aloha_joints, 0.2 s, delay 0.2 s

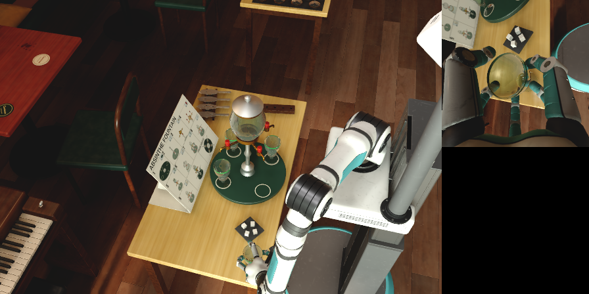R joints -67 71 94 -45 60 -14, 346 286 95, 38 -66 -64, -32 56 -77, 76, tips 0 -65 147, 39 -13 149, 22 30 147, -22 30 147, -39 -13 149. Torso joints 853. Base. Camera 204 952 1609, 21 -59 -78, -96 -27 -5
[-1.172, 1.238, 1.642, -0.780, 1.043, -0.238, 0.48, 0.000, -0.065, 0.147, 0.039, -0.013, 0.149, 0.022, 0.030, 0.147, -0.022, 0.030, 0.147, -0.039, -0.013, 0.149, 0.853, 0.000, 0.000, 0.000]

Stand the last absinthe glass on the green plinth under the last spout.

[-1.171, 1.222, 1.656, -0.781, 1.043, -0.239, 0.46, 0.000, -0.065, 0.147, 0.030, -0.009, 0.148, 0.020, 0.028, 0.146, -0.021, 0.029, 0.147, -0.030, -0.010, 0.148, 0.853, 0.000, 0.000, 0.000]
